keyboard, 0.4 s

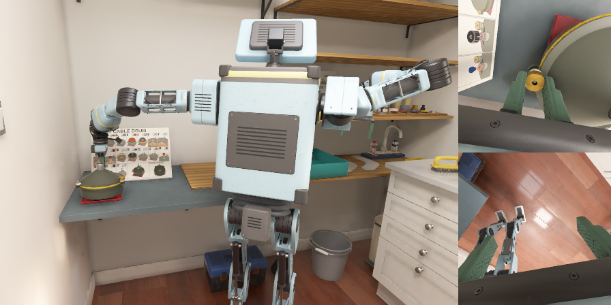R 598 242 1314, 0 100 0, 95 0 -31, 110. L -621 447 1362, -1 100 -1, 31 -1 -95, 23. Base. Camera 1359, 1 25 97, 100 -3 0

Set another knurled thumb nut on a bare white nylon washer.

L> r1 e12 z15
